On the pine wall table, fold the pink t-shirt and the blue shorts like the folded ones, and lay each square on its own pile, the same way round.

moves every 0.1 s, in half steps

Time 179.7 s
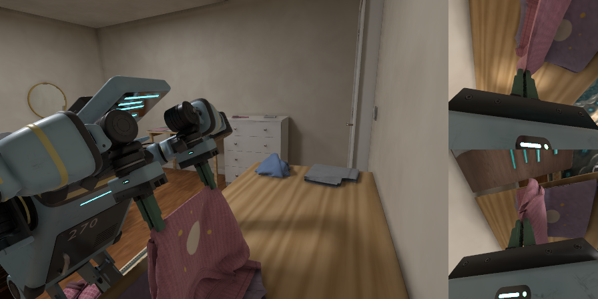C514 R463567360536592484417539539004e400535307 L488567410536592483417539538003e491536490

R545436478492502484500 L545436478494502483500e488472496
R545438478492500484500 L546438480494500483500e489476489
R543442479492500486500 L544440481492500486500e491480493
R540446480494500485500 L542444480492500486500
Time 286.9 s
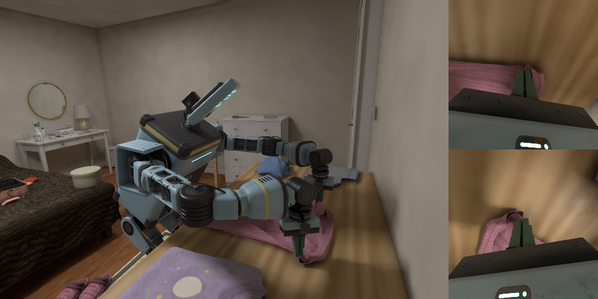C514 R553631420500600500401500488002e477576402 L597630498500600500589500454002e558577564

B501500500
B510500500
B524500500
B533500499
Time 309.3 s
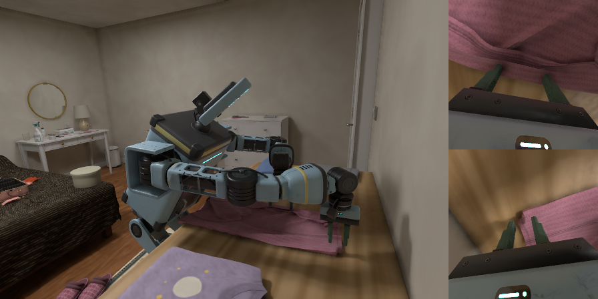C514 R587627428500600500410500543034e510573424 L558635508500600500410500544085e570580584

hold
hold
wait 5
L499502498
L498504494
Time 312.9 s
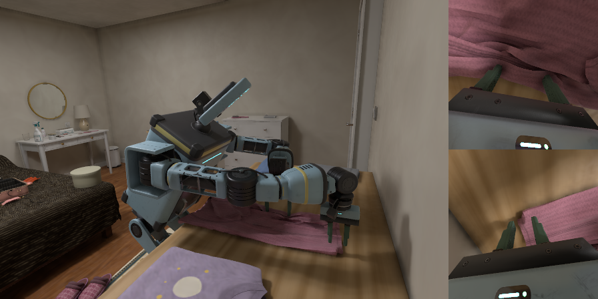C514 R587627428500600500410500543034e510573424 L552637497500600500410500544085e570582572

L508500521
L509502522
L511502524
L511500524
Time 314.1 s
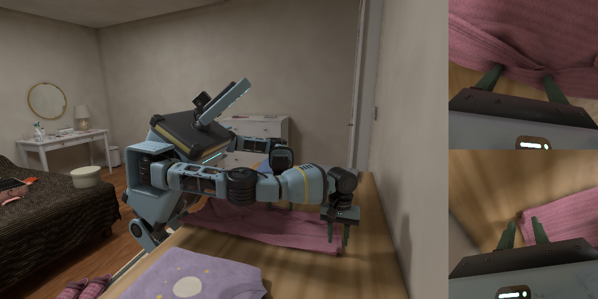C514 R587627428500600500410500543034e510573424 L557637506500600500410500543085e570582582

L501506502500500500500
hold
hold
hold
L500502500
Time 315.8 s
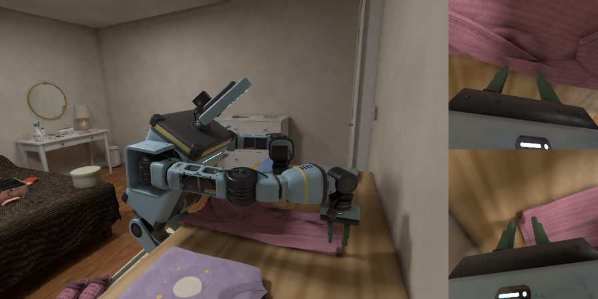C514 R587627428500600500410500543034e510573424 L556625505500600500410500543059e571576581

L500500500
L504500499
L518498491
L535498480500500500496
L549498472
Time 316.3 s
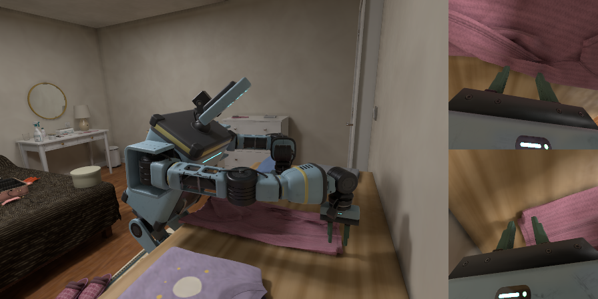C514 R587627428500600500410500543034e510573424 L560624503500600500410500543055e571575579

R503502501 L557500470500500500497
L564498467
R503502501 L570498465500500500496
R502502499 L573498461e501492459
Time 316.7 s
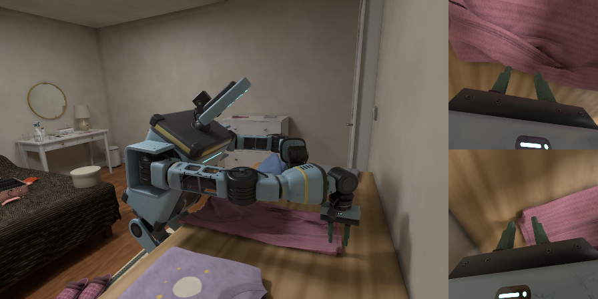C514 R587627428500600500410500543034e510573425 L574624496499600500410499543048e571575573

R501504502 L573500461499500498497e501486457
R501504502 L571500462
R503502501500500500503 L571500462499500498497
R503504501 L567504463
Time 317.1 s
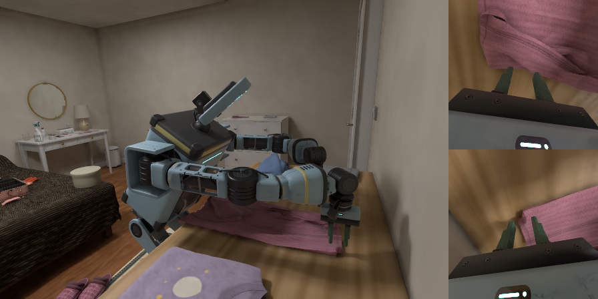C514 R588628428500600500410500543036e510573426 L589624487500600500410500543042e571573562

R503504501 L562506467
R503504501 L557510470
R503504501 L551514472499500498497
R501504502 L545516476
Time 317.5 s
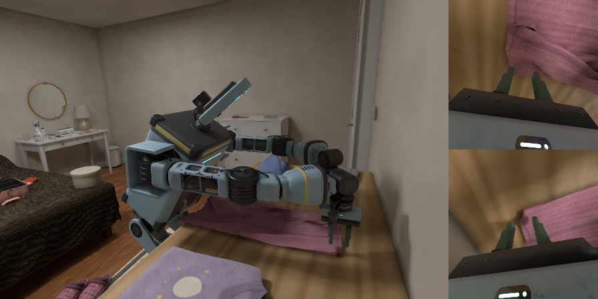C514 R588629429500600500410500543037e511574428 L601626481500600500410500543039e569573551

R501504502 L537516479
R503502501 L530514482
R503502501 L523510487
L514506492
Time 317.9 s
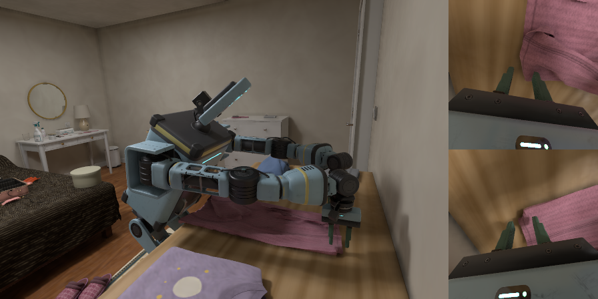C514 R589629429500600500410500543037e511574429 L608629477500600500410500543039e565574541

hold
hold
hold
R499502503500500500503 L497500499
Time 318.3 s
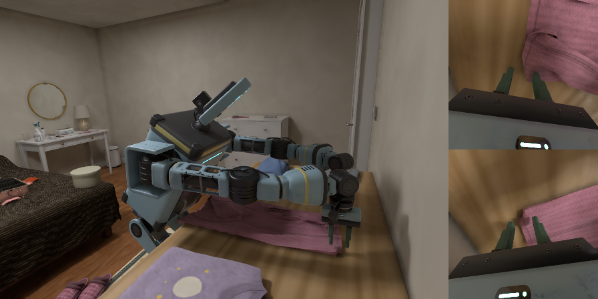C514 R589629429500600500410500543037e511574429 L609630477500600500410500543039e565574540

R498502505500500500504 L495500498500500500503
R498504505 L494504496
R498504505500500500503 L495506498500500500505
R499508503 L495508498
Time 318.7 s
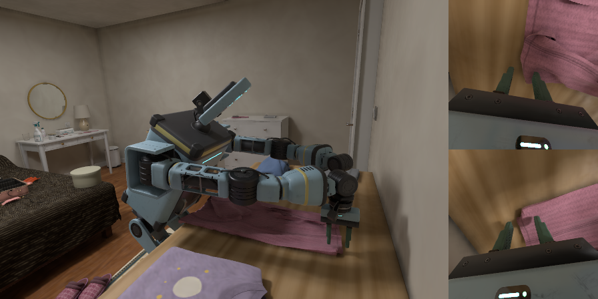C514 R588630430500600500410500543044e511574428 L607630476500600500410500543039e565575541

R499512503 L497512499
R501520502 L499522498
R500528500 L499530498
R500532500 L500532500
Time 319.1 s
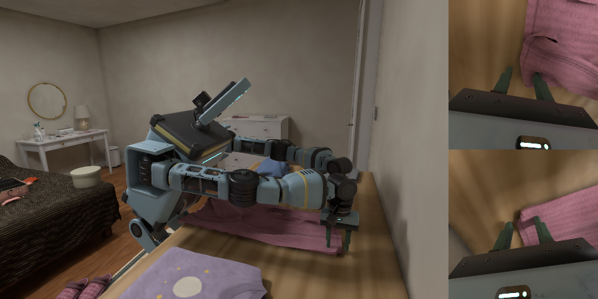C514 R588634430500600500410500543044e511577428 L607635476500600500410500543044e565577540

R500530500 L500530500
R500518500 L500518500
hold
R500512500
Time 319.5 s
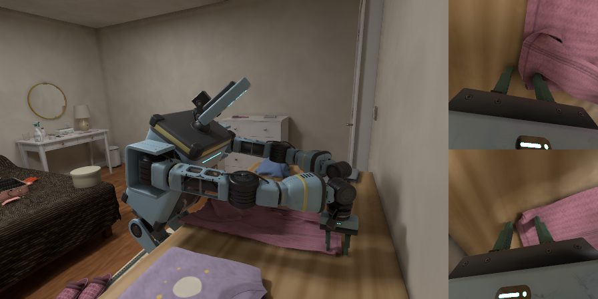C514 R588637430500600500410500543044e511578429 L607638476500600499410500543044e564579540

hold
hold
hold
R500510500500500500495 L500506500502500499495
R500508500500500500489 L500506500502500499489
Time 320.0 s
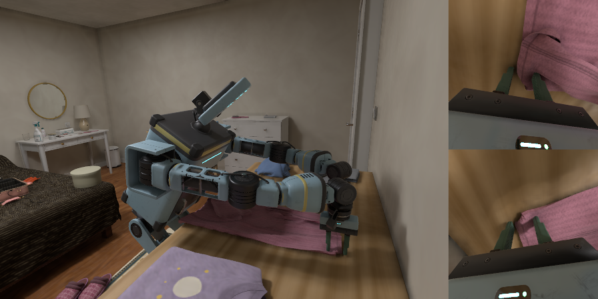C514 R588637431500600501410499543034e511578429 L607638476500600500410500543034e564579540

hold
hold
hold
R504508499499502498492 L502506499500500500492
hold
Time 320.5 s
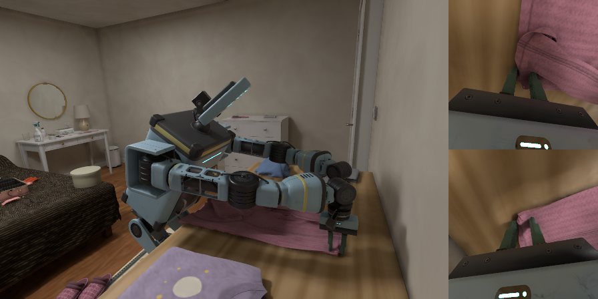C514 R588637431500600501410500544026e511578429 L607638476500600500410500543026e564579540

hold
hold
R501508497498500501495 L502506499500500500495
hold
hold
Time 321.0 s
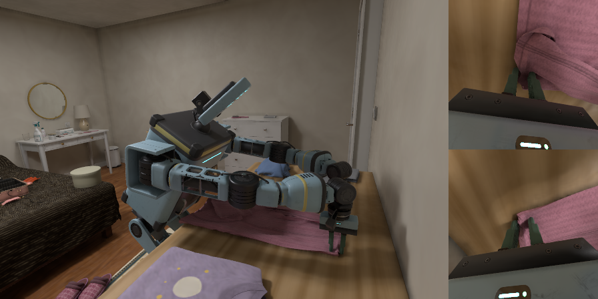C514 R588637431500600500410499543021e511578429 L607638476499600500410499544021e564579540

R502508499499500498494 L502506499499500498494
hold
R501508497500500500500
hold
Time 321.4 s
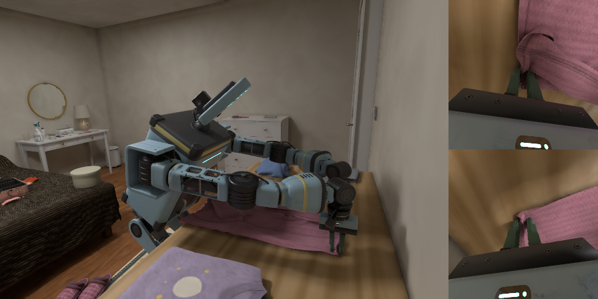C514 R588637431500600500410500543016e511578428 L607638476500600499410500544015e564579540

R504508499500500500494 L503506501502498499495
hold
L502506499500500500500
R501508497
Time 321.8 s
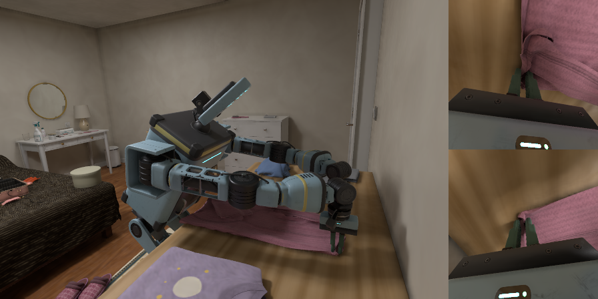C514 R588637431500600500410500543011e511578429 L607638476500600500410500543011e564579540

R501508497500500500496 L503506501500500500496
hold
hold
hold
hold
hold
hold
hold
hold
L500506500
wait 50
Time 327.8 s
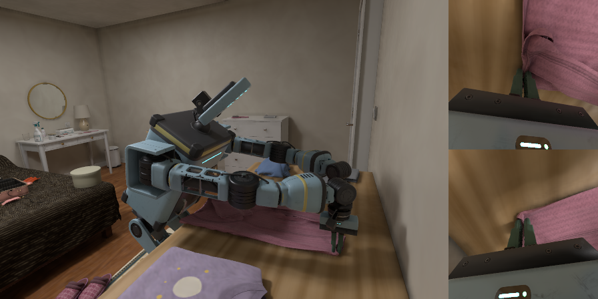C514 R588637431500600501410499543006e511578429 L607638476500600500410501543005e564579540

R500500500497500497500 L501500502
R500494500496500495500 L499492503499500496500e509488518
R497486499498500494500 L496482501498500494500
R496476501497500493500 L496474501497500493500
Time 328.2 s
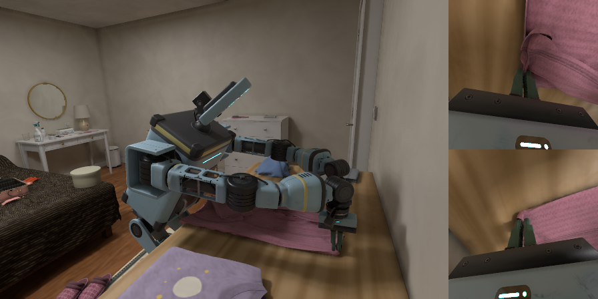C514 R587635431503600499410503543005e509578424 L606635476503600499410504543005e566577543

R496470501496500491500 L496472501497500493495
R496470501496500491500 L494470502495500491500
R496472501497502493500 L496470501495500491500
R497474503497500493500 L496472501497500493500
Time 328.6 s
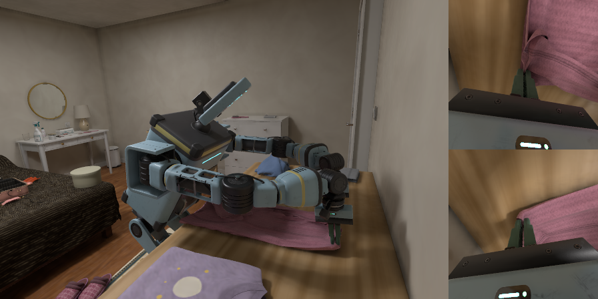C514 R587628431509599496410510543005e506576417 L606629476510599495410511543003e568574549

R497478503498500494500 L496478501498500494500
R496484501498500494500 L496484501499500496500
R498492501497500497495 L501490502
L500496500499500498500
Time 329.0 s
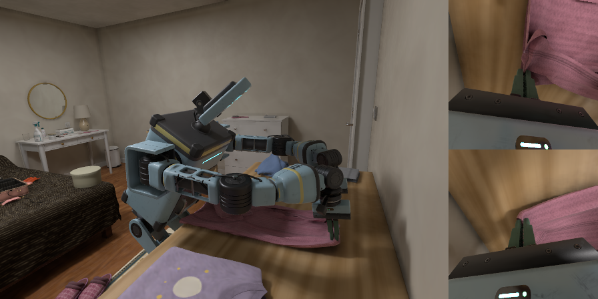C514 R586626431513599494411514543004e504574414 L605626477512599494411513543003e569573551

hold
R500500500 L500502500
hold
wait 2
R500500500 L500498500
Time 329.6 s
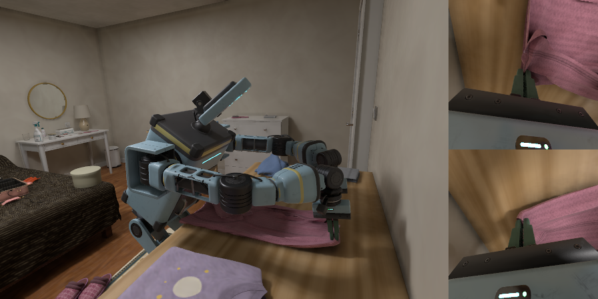C514 R586625431512599494411514543004e504574415 L605626477513599494411514543003e569573551

R498494501499500498500 L498492501499500498500
R494486502498500494500 L494486502496500495500
R491478504496500491500 L493480503495500491500
R490476506496500491500 L491476505496500491500
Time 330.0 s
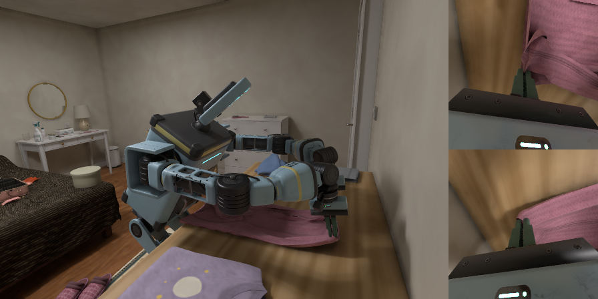C514 R585622432517598492411519542004e503573412 L604622477517598492411519542003e570572554

R486472508496500489500 L487472505496500489500
R484470508496500489500 L486472508494500490500
R480468510495500487500 L482470509493500488500
R478470510493500488500 L480470510495500487500
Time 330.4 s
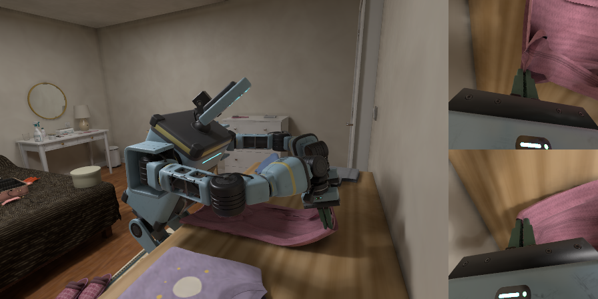C514 R581616434526596488414529541004e498571406 L600616479526596487414529541003e571570560

R475472512492500486500 L476470509494500485500e503480531
R473472513492500486500 L475472512492500484500
R472472515494500485500 L475474514492500486500
R470476516494500485500 L475476512493500488500
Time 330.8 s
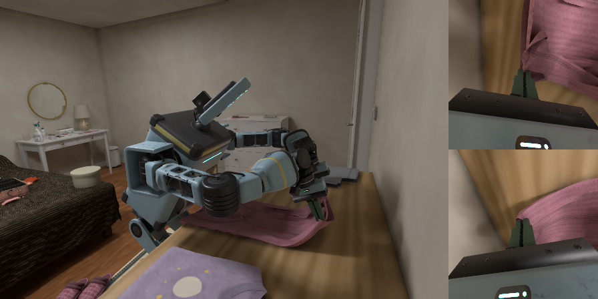C514 R575610437536592483418540540004e494569401 L595610482536591482417540539003e571566567

R471480513492500486500 L474478510493500488500
R473484513494500490500 L475482512495500487500
R477486513496500491500 L478486510496500489500
R482488509497500493500 L484490508497500493500
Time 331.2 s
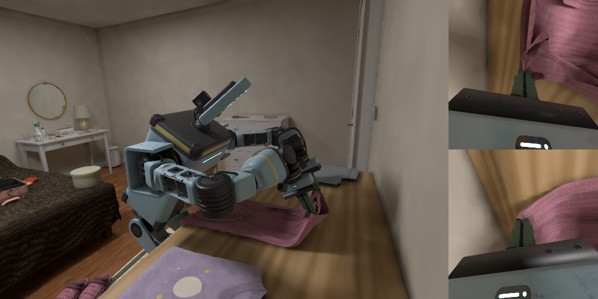C514 R569606439544587479421549538004e490568397 L590606484544587479421549538003e572565572

R489494504 L491494504
R496498501499500498500 L496498501499500498500
hold
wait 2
B499500500
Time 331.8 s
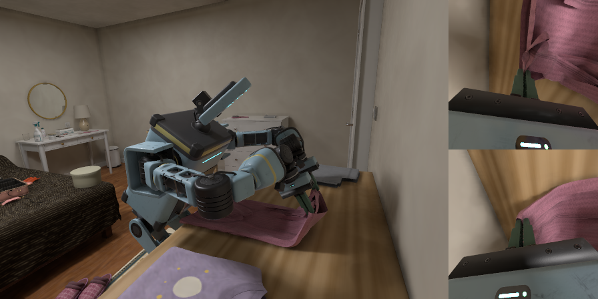C514 R568606440545587479422550538004e490567396 L589606484545587478422550537003e571565573

B495500500
B487500500
B477500500
B467501500
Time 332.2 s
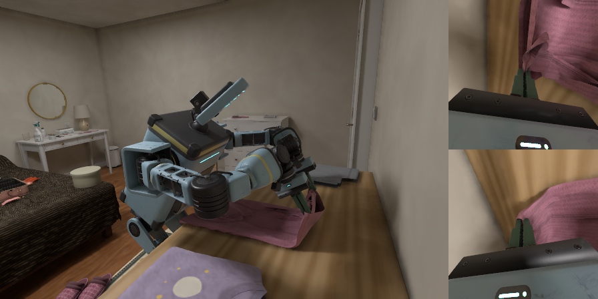C514 R564606442545587479422549538004e485567399 L585606486545587479422550537003e567565575

B459501500
B452501501
B446500501
R498498501 B441500500
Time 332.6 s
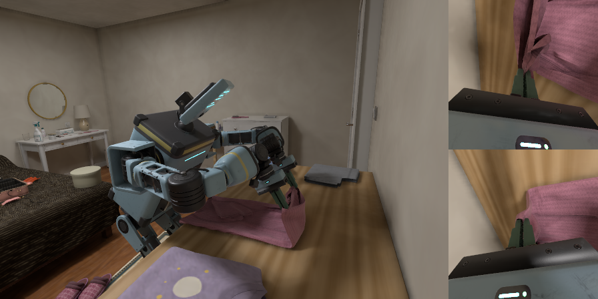C514 R546606451545587479422550538004e467567408 L567606496545587479422550537003e549565584

B437501500
B433501500
B431501501
B430501501
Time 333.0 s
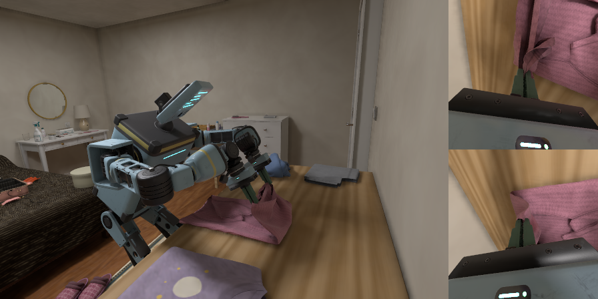C514 R521606464545587479422550538004e442567421 L541606508545587479422550537003e523565597

B431501500
B432501500
B435501501
B439501501
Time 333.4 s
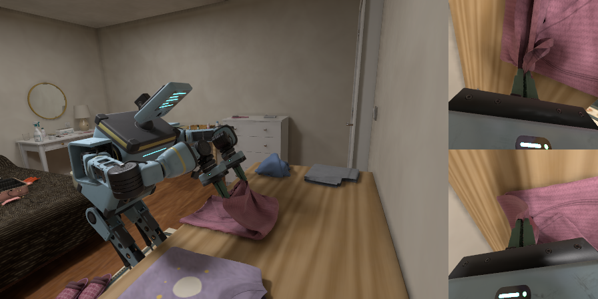C514 R494606477545587479422550537004e415567434 L515606522545586479422550537003e497565610

B444500500
B451500500
B458501500
B465501500
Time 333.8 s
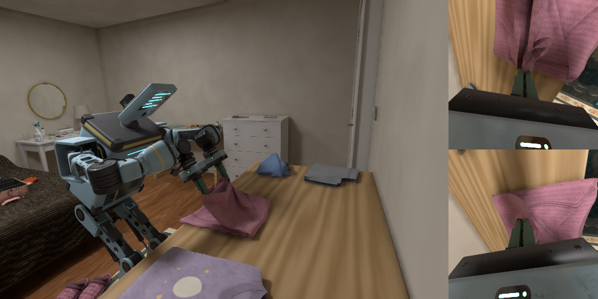C514 R474605487545587479422550537004e396567443 L495606531546586479422550537003e477565620

B473500500
B482500500
B492500500
hold
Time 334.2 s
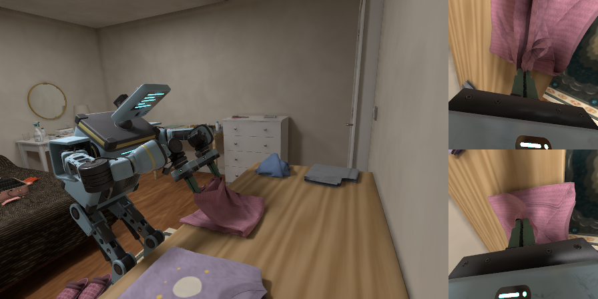C514 R466605491545587479422550537004e388567447 L487606535546586479422550537003e469565624

hold
hold
hold
hold
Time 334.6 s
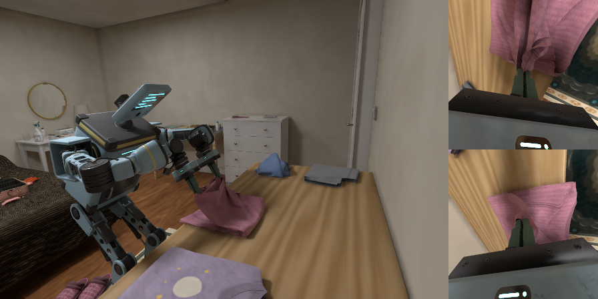C514 R467606490545587479422550537004e388567447 L488606535545587479422550537003e470565623

hold
hold
hold
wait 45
R496510500499500496500 L498510501499500496500
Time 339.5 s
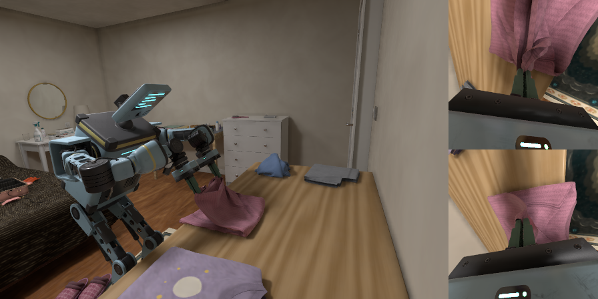C514 R467606490545587479422550537004e388567447 L488606535545587479422550537003e469565624

R490522502496500491500 L494522502496500491500
R485532501493500488500 L492532501493502488500
R484534502493500488500 L492536501493502488500
R484540502492500486500 L493540503494500485500
